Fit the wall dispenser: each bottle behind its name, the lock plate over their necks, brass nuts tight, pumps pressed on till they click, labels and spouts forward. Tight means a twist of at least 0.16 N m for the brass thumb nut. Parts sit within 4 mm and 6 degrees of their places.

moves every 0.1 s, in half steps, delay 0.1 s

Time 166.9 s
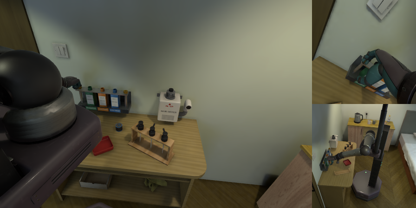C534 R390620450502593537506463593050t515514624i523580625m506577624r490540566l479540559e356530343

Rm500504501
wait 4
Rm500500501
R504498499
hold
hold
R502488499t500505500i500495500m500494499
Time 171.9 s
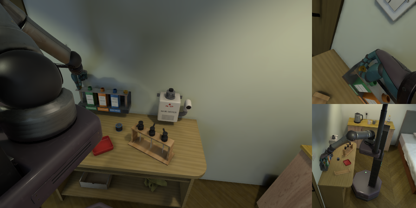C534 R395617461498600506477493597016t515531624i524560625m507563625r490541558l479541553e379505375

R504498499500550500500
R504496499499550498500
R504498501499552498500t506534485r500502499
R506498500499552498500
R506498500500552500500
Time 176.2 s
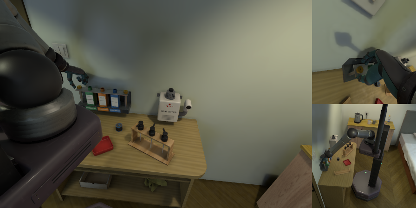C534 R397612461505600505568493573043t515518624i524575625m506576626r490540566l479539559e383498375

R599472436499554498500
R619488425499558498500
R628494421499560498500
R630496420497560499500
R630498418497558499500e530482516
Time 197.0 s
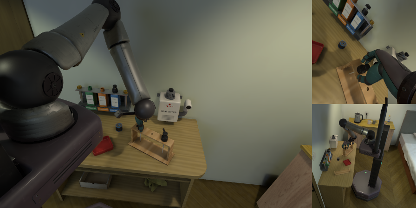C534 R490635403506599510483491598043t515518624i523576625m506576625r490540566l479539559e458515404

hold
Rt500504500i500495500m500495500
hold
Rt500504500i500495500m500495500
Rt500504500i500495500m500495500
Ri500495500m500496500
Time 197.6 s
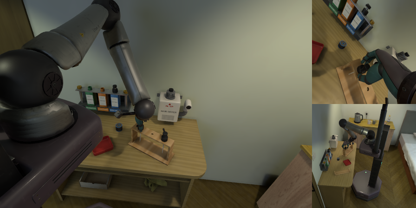C534 R490635403506599510483491598034t515522624i523571625m506571625r490540566l479539559e458515404

Rt500503500i500495500m500495500
Rt500504500i500495500m500495500
Rt500499500i500495500m501500500
Rt500501500i500499500m500499500
Rt501511497i500496498m500495498r500500499l500500499
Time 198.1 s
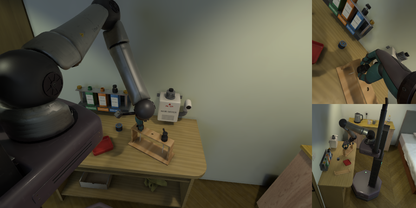C534 R490635403506599510483491598028t515523624i524564626m506566625r490540566l479539559e458515404

Rt502523494i499491497m499490496r500500497l501500497
Rt502521494
R501492497m500490497r500500497l501501497
R501480497i498490497r500500497l501500497
R501458497t501519495i498489497l500500498
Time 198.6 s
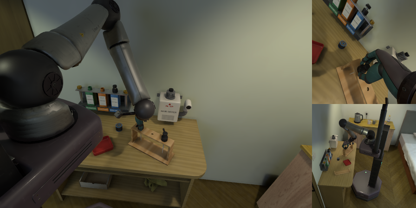C534 R491635403506599510483491598023t516526624i524564625m506565625r490540562l479540555e458514404

R500432500m500490496r500500497l500500498
R500408500t501521494l500500498
R499394498r500501497l500501498e463400463
R497384499l500501498e457394450
R492380502501496502500e449390443
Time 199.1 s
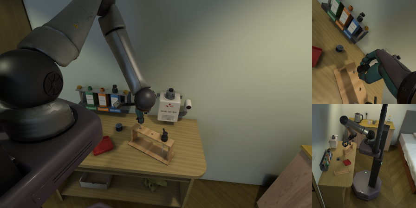C534 R491620403506599510483491598023t515526624i524564625m507565625r491540558l479540553e453497399

R473384513501490502500t502523493i498489496m499489495r499501499l500501499e438392435
R443396526500484500500t502525492i498488496m499488495e422400430
R416414541500482500500t502527490i498487495m499487494r499501499l500501499e409410430
R395430553500480500500r500501499e407422428
R386442558500480500500t502527491r500502499e410434425
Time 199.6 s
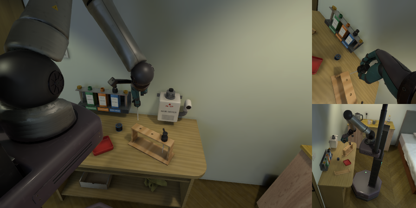C534 R481599408505599511475491596023t515526624i524563625m506564625r490542556l478541551e437478385

R380448560500480500500e418442423
R380450560500482500500
R378450561501482502500
R381450562503482501500
R382450564503480501500
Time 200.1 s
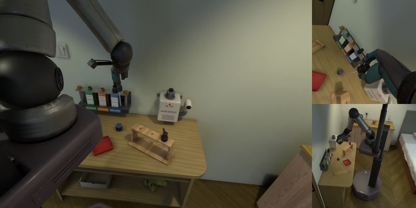C534 R457589421504599511462491592023t515526624i524563625m506564625r490543556l478542551e423467370

R386454571502480499500e464480450
R391462582500480500500e465494473
R404476595500478500500e464514507
R421490610501478502500
R443506614503478501500
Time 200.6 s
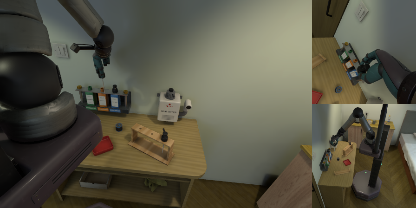C534 R436581437502599512449491586023t515526624i524563625m506564625r490543556l478542551e416466366

R465516609503480501500
R482520591503484501500
R493518567501488502500
R500514542
hold
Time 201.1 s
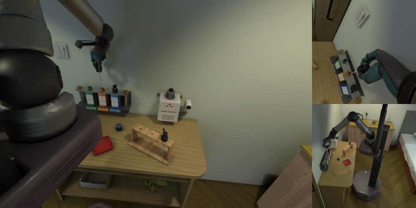C534 R429585457500599512440491579023t515526624i524563625m506564625r490543556l478542551e415476378

R500502508
hold
hold
hold
hold
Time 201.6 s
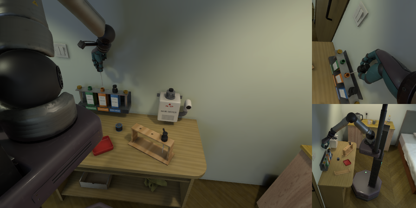C534 R429585459500599512439490579023t515526624i524563625m506564625r490543556l478542551e415476379

R501502497496496499500
R502506499489494499500
R504510499485492498500
R504514499485492500500
R503516497
R501516497
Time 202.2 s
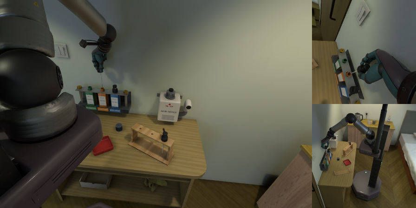C534 R430588459500600504435497576023t515526624i524563625m506564625r490543556l478542551e415479382

hold
R499506498
R501502497
R501500497
hold
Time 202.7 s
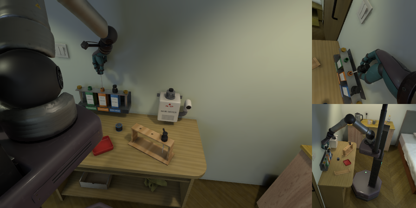C534 R429590459500600504435497576023t515526624i524563625m506564625r490543556l478542551e415480383

hold
R501510497
R501526497t501527490i498487496m500488495
R501552497
R501572497500502500500
R501588497
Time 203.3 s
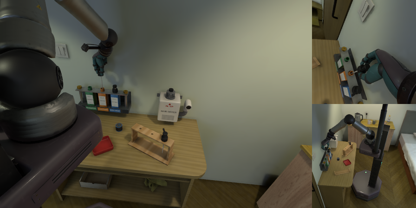C534 R429595459500600503435497576023t514527624i524564625m506565625r490543556l478542551e416484386

R501590497e499558544
R501576497e497552537
R503556495
R503532495
hold
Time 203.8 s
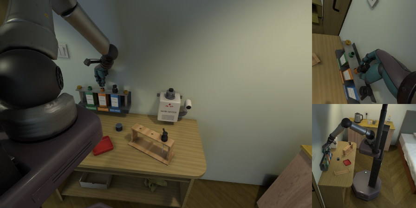C534 R430610459500600503436497577023t514527624i524564625m506565625r490543556l478542551e415493393

hold
hold
hold
R501502497499504503500
R501506497499506504500
R502512499
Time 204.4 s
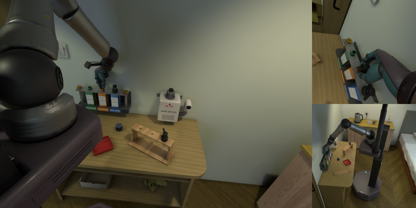C534 R430612459499600503436497577023t514527624i524564625m506565625r490543556l478542551e416494393

R502512499
R501510497
hold
hold
hold
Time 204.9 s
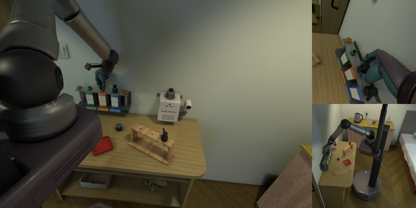C534 R430614459498600503438496578023t514527624i524564625m506565625r490543556l478542551e416495394

hold
R501504497
R501512497
R501520497
R499526498
R499528498t503526491i498486495
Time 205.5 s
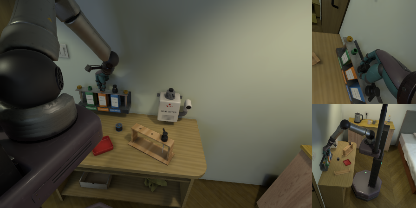C534 R430616459498600503438496578022t514527624i524563625m506565625r490543556l478542551e416497395

R501532497
R501538497
R501544497
R501542496
hold
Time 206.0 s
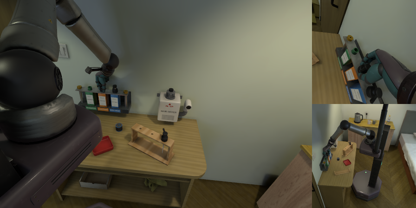C534 R429618459497600504438495578022t514525624i524561624m506563623r490543556l478542551e417499397

Ri498489497
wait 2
R503530495498502501500
R503520495498504501500
R503508495498506501500
R503498495498506501500
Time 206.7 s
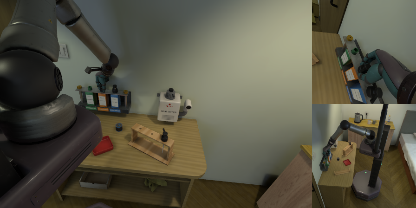C534 R429617459498600504440495580023t514525624i524562624m506563623r490543556l478542551e417498396

R503492495
R503488495500504500500
hold
hold
hold
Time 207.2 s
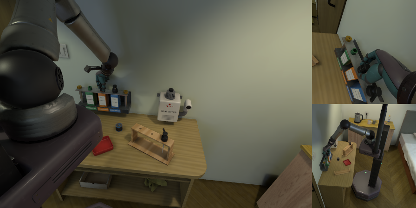C534 R429616459498600504441496581023t514526624i524563625m506564624r490543556l478542551e417496395

R501494497
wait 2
R501500497t502514497i499493498m500493498
R501504497t500500499i500499500m500499500
R501506497t500498500i500502500m500502500
Rt500497500i500505500m500504500
Rt500492500i500512500m500511500r500499502l500499501
Rt501493500i500512500m500511500r500497503l501497503
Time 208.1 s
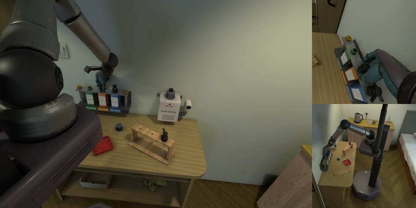C534 R430617459498600504441496581030t514522624i524566625m506567625r490543556l478542551e417497395

Rt501496500i500507500m500506500r500499505l501498505
Rr500499503
Rt501501500r500500502l500500502
Rr500500503l500501503
Rr500501504
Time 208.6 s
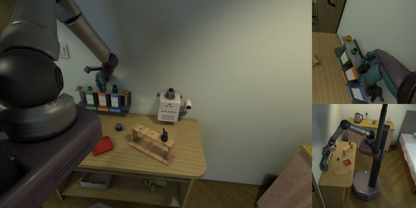C534 R430617459498600504441496581044t515517624i524576625m506576625r490541561l478539556e417497395

Rl500500503
Rr500500502
hold
R501496497r500499501l501500501
R501486497
R503468497r500499501e494482487
